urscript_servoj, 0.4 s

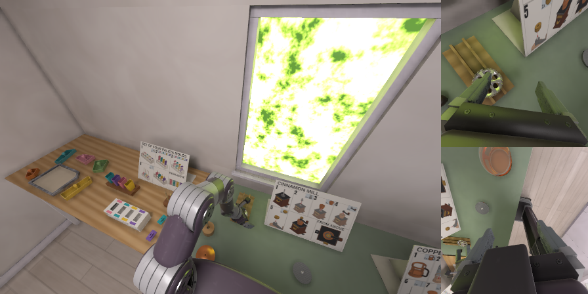R joints 62 18 8 132 1 30 5, 183 -414 1216, -6 12 -99, -92 -38 1, 94. L joints -7 52 60 59 125 29 16, 477 49 960, 37 -44 -82, -74 -67 3, 94. Torso joints 974. Base. Camera 21 30 1859, 71 28 -65, 37 -93 0
servoj([1.0794, 0.3203, 0.1355, 2.2991, 0.0106, 0.5245, 0.0915]) # right
rq_move(0) # right
servoj([-0.1188, 0.9028, 1.0438, 1.0365, 2.1880, 0.5085, 0.2747]) # left
rq_move(0) # left
set_torso([0.974])
set_base([0.000, 0.000, 0.0000])

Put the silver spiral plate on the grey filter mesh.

servoj([1.0789, 0.3199, 0.1357, 2.2997, 0.0071, 0.5231, 0.0943]) # right
servoj([0.0194, 0.9117, 1.0461, 1.0088, 2.1758, 0.5140, 0.2418]) # left
set_base([0.000, 0.000, 0.0005])
